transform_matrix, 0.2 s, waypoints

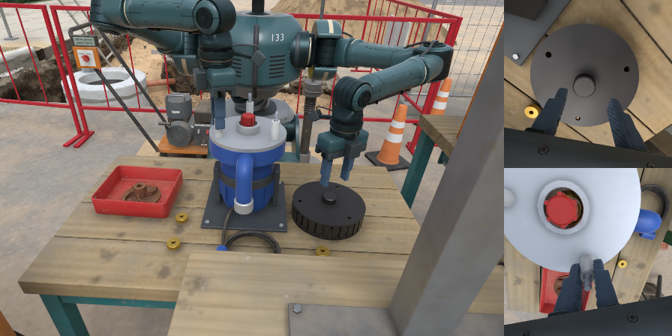R 470 -68 973, 0 0 -100, 92 39 0, 16. L 462 207 835, 0 -1 -100, -50 87 -1, 52. Base. Camera 1110 24 1260, -85 -2 -53, -4 100 3
right matrix: -0.387 0.922 0.000 0.470 0.922 0.387 -0.001 -0.068 -0.001 -0.001 -1.000 0.973; gripper: 0.016
left matrix: -0.865 -0.501 0.001 0.462 -0.501 0.865 -0.007 0.207 0.002 -0.006 -1.000 0.835; gripper: 0.052
base: 0.000 0.000 0.000

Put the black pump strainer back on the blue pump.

right matrix: -0.382 0.924 -0.003 0.470 0.924 0.382 -0.010 -0.069 -0.008 -0.006 -1.000 0.970; gripper: 0.035
left matrix: -0.865 -0.501 -0.001 0.464 -0.501 0.865 -0.008 0.206 0.004 -0.006 -1.000 0.818
base: -0.001 0.000 0.000
